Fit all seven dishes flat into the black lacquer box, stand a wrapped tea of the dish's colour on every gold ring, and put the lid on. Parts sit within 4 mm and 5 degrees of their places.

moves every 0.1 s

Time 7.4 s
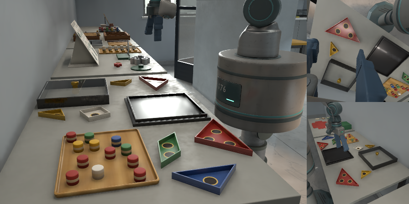C519 R504538572501600500541499409090e566408543

R501499499500500500476
R499499497
R496499494500501500500
R485499484499504500500
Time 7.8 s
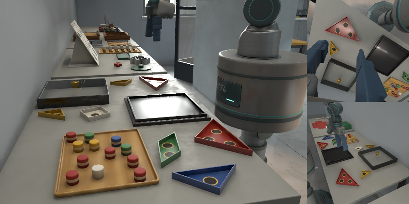C519 R502538570501600499540499408066e565408542

R471498472498507500500
R460498461498509500500
R454499456497511500500
R452499454496511500500
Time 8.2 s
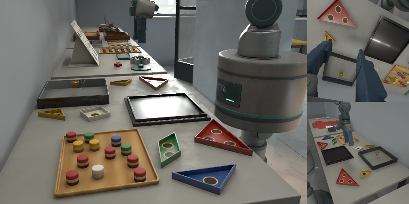C519 R484538553502600496526496404066e556411538

R451499453496511500500
R451498453497511500500
R451498453497511501500
R452498453496511501500
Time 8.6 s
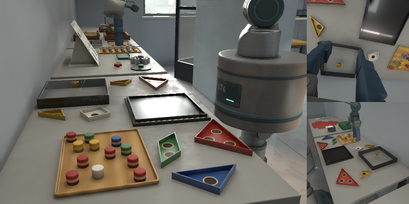C519 R463538533502600492510492401066e542418532

R452498453496512501500
R451498453496512501500
R450498453496511502500
R450499453496511502500
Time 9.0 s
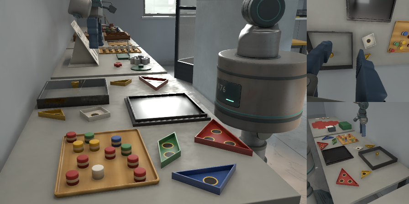C519 R442538513500599487493487401066e529429525

R451498454496511502500
R451498454496511502500
R450498454497512502500
R453500456497511502500
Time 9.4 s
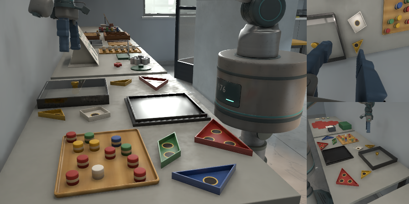C519 R424538495497599484478484404066e516445516

R456501459497510502500
R467508470497507502500
R481519482498504502500
R493522493499502502500
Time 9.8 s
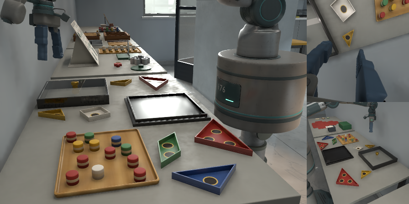C519 R409544482494598482468481407066e507465510

R499517498
R501509500
hold
hold
hold
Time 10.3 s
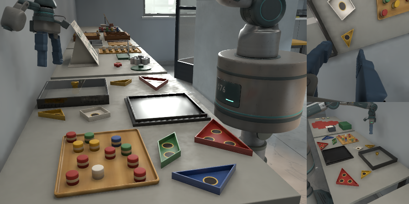C519 R409548481493598481468480407066e506467510

hold
hold
R503498499
R504497499
hold
